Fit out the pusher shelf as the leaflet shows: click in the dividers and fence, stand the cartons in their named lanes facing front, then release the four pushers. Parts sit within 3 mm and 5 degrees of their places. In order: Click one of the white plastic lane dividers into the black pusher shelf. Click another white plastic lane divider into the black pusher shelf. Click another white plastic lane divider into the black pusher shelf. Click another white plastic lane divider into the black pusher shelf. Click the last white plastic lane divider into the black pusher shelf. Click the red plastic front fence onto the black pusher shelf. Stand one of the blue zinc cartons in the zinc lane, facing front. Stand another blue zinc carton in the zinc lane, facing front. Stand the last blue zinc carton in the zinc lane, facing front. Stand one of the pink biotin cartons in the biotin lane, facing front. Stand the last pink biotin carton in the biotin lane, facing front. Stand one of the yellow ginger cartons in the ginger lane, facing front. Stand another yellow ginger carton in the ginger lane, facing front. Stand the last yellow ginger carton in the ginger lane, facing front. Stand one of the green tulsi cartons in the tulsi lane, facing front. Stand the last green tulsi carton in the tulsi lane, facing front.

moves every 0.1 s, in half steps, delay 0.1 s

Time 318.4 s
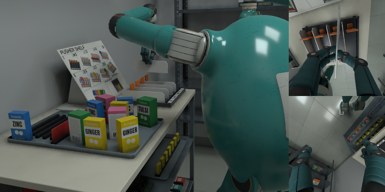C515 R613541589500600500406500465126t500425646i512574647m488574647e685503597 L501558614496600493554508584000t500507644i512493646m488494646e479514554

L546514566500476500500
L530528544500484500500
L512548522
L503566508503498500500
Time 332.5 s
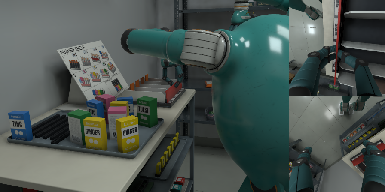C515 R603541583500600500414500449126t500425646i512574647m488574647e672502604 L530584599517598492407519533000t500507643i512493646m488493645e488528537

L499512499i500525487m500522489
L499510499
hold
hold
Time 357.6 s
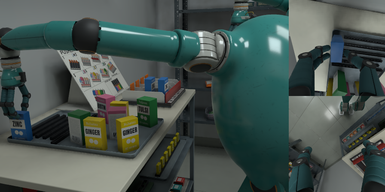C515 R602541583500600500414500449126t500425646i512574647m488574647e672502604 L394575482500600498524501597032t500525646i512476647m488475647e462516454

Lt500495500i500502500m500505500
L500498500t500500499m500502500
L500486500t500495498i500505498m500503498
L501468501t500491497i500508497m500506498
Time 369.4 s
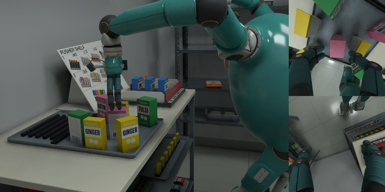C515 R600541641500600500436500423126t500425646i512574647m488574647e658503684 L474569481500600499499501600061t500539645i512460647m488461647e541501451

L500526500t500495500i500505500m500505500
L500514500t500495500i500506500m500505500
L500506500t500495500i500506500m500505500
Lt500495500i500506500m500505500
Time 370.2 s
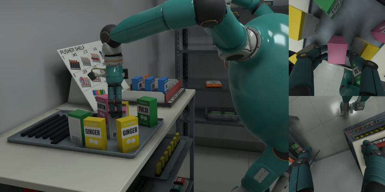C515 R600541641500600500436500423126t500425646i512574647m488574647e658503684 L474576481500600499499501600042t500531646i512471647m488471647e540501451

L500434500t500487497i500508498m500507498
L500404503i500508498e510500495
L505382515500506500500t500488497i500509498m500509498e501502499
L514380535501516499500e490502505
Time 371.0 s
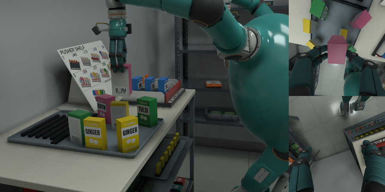C515 R600541641500600500436500423126t500425646i512574647m488574647e658503684 L479542491500600499516501599040t500529645i512472647m488472647e538501453

L554498631497564494500
L556502632498566496500
L555502629500566494500
L557500630498566493500e414516592
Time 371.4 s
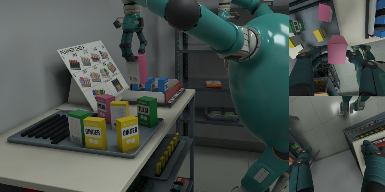C515 R600541641500600500436500423126t500425646i512574647m488574647e658503684 L491539522502600496565502576040t500529645i512472647m488472647e523504463

L556500632497564494500e416512613
L556500632497564497500e426510625
L557504630497566497500e445496634
Re501502501 L557500628497566497500e469470632
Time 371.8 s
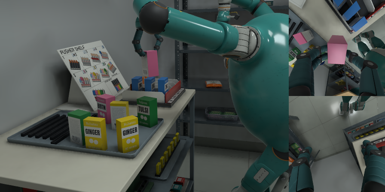C515 R600541641500600500436500423126t500425646i512574647m488574647e658503684 L503539551502600491593501536040t500529645i512472647m488472647e505507487

Re500502500 L558498629496566499500e488450632
L555500623497562500500e507444626
L546508604497552500500e509468609
L533514579500540500500e512480582
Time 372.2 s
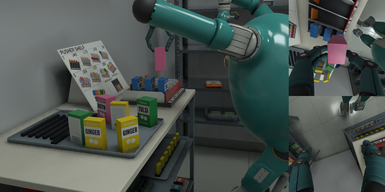C515 R600541641500600500436500423126t500425646i512574647m488574647e658503684 L515539579498599487599501488040t500529645i512472647m488472647e502498516

L521534549500524500500e509488546
L510548522500512500500
L503562508
L500566500
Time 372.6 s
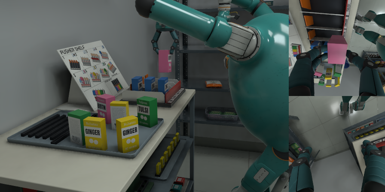C515 R600540641500600500436500423126t500425646i512574647m488574647e658503684 L520545591494599486594501467040t500529645i512472647m488472647e503496528

L499550499
L500532500
L500514500
hold
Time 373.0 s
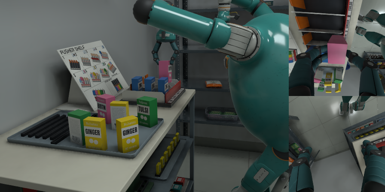C515 R600541641500600500436500423126t500425646i512574647m488574647e658503684 L520555591494599486594501467040t500529645i512472647m488472647e501501529

hold
hold
L501504496501500501500
L503510494500502503500
L503514494
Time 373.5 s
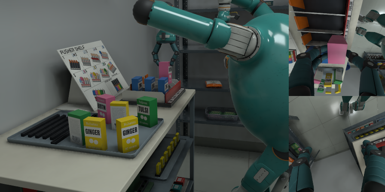C515 R600541641500600500436500423126t500425646i512574647m488574647e658503684 L520557591494599487594501467040t500529645i512472647m488472647e501501528

L501514499499500501500
L503512506
L505512510501500501500
L499524499508500497500
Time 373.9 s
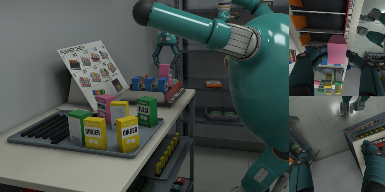C515 R600541641500600500436500423126t500425646i512574647m488574647e658503684 L520560590493599486594502466040t500529645i512472647m488472647e501502529

L494538483515500495500e489516452
L493544478517500494500e490516445
L495544482517500494500
L498530493
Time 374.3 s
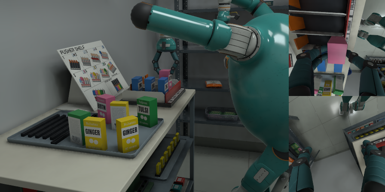C515 R600541641500600500436500423126t500425646i512574647m488574647e658503684 L520567589495600495594503466040t500529645i512472647m488472647e499505522

L499516499
L499508501
hold
L500500500
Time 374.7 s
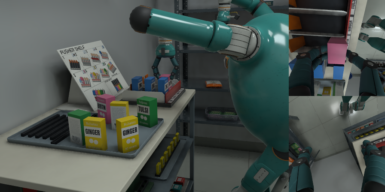C515 R600541641500600500436500423126t500425646i512574647m488574647e658503684 L519572588497600499594503466040t500529645i512472647m488472647e498508518

hold
Lt500491498i500507499m500507499
L500502500t500497500i500502500m500502500
Lt500501500i500499500m500499500
Lt500502500i500498500m500498500
L500500500t500503500i500497500m500497500
L500496500t500504500i500496500m500496500
L500488500t500511500i500490500m500490500
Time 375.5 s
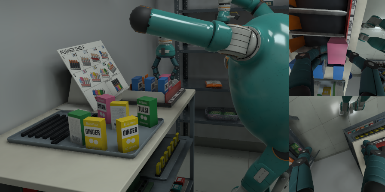C515 R600541641500600500436500423126t500425646i512574647m488574647e658503684 L519572588497600499594503466045t500531646i512470647m488470647e498508518

L500480500t500509500
L500472500
L499468499
L496468496500498500500
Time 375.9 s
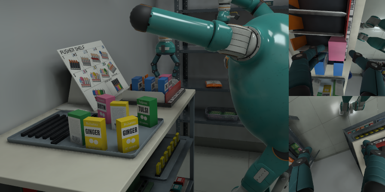C515 R600541641500600500436500423126t500425646i512574647m488574647e658503684 L519568588497600499594503466063t500541646i512461647m488461647e499506518

L484480482500492500500
L469492466500484500500
L448500444500472500500
L430500425500462500500
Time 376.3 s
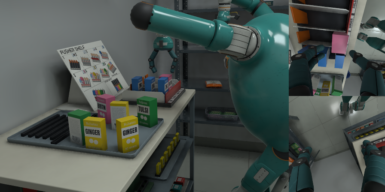C515 R600541642500600500436500423126t500425646i512574647m488574647e658503684 L516564584497600499596503472064t500541646i512460647m488460647e499505513

L418500412500458500500e522498398
L412500406500454500500
L411500405500452500500
L411500402500452500500
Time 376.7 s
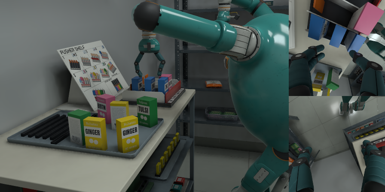C515 R600541641500600500436500423126t500425646i512574647m488574647e658503684 L499564565498600499600502503064t500541646i512460647m488460647e503505492

L412500404500454500500
L409500404500452500500
L412500406500452503500
L412500406500454503500
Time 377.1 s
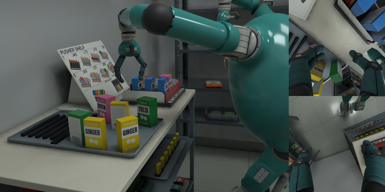C515 R600541641500600500436500423126t500425646i512574647m488574647e658503684 L480564544499600499592501538064t500541646i512460647m488460647e510507477

L423502416500458500500
L436508431500466500500
L455514451499476501500
L472516469499486501500
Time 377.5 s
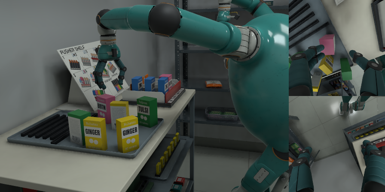C515 R600541641500600500436500423126t500425646i512574647m488574647e658503684 L464564525500600500576500565064t500541646i512460647m488460647e514508471

L488510486499494501500
L497504497
hold
hold
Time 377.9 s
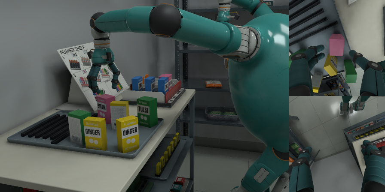C515 R600541641500600500436500423126t500425646i512574647m488574647e658503684 L460566521499600499571501570064t500541646i512460647m488460647e514508471

L500500500
L500502500t500496500i500504500m500504500
L499512499t500495500i500505500m500505500
L498522496503498500500t500495500
L499532499t500495500i500505500m500505500
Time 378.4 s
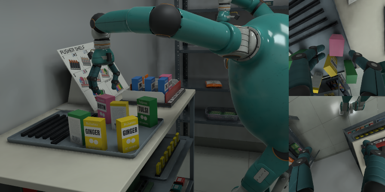C515 R600541641500600500436500423126t500425646i512574647m488574647e658503684 L460568521499600499571502570059t500539646i512462647m488462647e514509471

L499538499501500499500t500495500i500505500m500505500
L500532500t500495500i500505500m500505500
L500518500t500495500i500506500m500505500
L500508500t500494500i500506500m500506500
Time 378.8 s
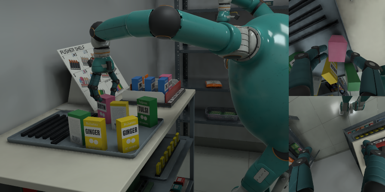C515 R600541641500600500436500423126t500425646i512574647m488574647e658503684 L459575521500600500571500570048t500533646i512468647m488468647e514510471

L500504500t500494500i500506500m500506500
Lt500499500i500501500m500502500
L500498500t500495499i500504499m500503499
L500486500t500491497i500507498m500506498
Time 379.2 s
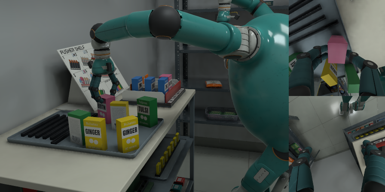C515 R600541641500600500436500423126t500425646i512574647m488574647e658503684 L460576521499600500571500570042t500530646i512471647m488471647e514510471

L500468500t500487496i500510497m500509497
L501438501500498500500
L503410508500494500500m500509498
L512390525501482501500
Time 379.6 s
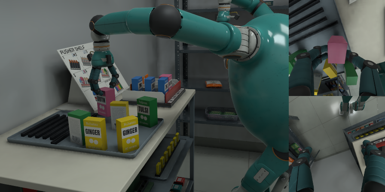C515 R600541641500600500436500423126t500425646i512574647m488574647e658503684 L460566521499600500570500571040t500529645i512472647m488472646e514509470

L528386547501466501500e494476522
L543406574500444503500
L555434597502428504500
L561466605502420504500
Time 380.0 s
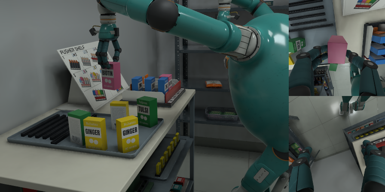C515 R600541641500600500436500423126t500425646i512574647m488574647e658503684 L465546531498600502550500586040t500529645i512472647m488472646e513505475

L563486606502418504500
L565496610500414506500
L565498613500412506500e476472583
L568500616499410504500e480464599
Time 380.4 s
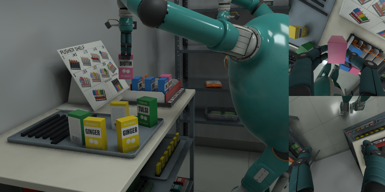C515 R600541641500600500436500423126t500425646i512574647m488574647e658503684 L478541554493600500492500600040t500529645i512472647m488472646e507502487

L569500617497410506500e484466615
L566502617496410504500e492470625
L566500614497410503500
L555504597497424503500
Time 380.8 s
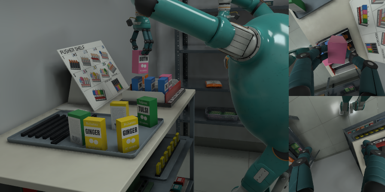C515 R600540641500600501436500423126t500425646i512574647m488574647e658503684 L493541580491599492432500573040t500529645i512472647m488472646e503494512

L543506574497442503500
L526518546499462501500
L514534521500480500500
L505548507
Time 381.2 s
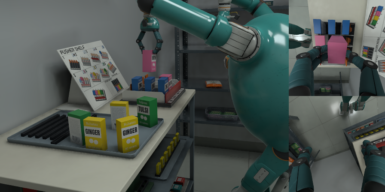C515 R600541642500600500436500423126t500425646i512574647m488574647e658503684 L502543596494599487407499536040t500529645i512472647m488472646e505492531

L500558500
L500550500
L499534499
L500516500
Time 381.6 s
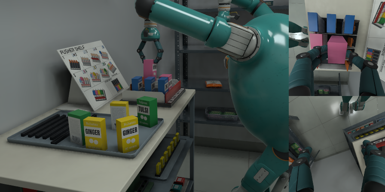C515 R600541641500600500436500423126t500425646i512574647m488574647e658503684 L503555597494599487406499534040t500529645i512472647m488472646e503497532

L500504500
hold
L500500500
hold
L500504497
